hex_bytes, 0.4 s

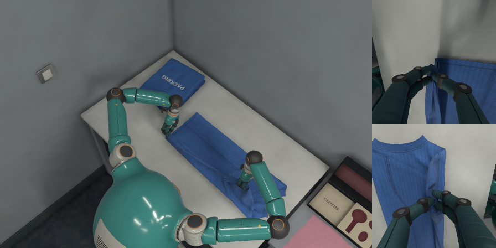R 274 1647 753, -6 100 -6, -71 -9 -69, 0, tips 0 -7 145, 12 4 146, -12 5 146. L -100 1724 1099, -19 97 -18, 70 26 67, 0, tips 0 4 146, 12 -11 146, -12 -10 147. Base. Camera 1801, 0 83 56, 100 0 0

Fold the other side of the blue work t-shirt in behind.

7F96BA8A771880281BFF680080080080080080080080080080486381F8ED7F9803FFF800800800800800800800800800800800800
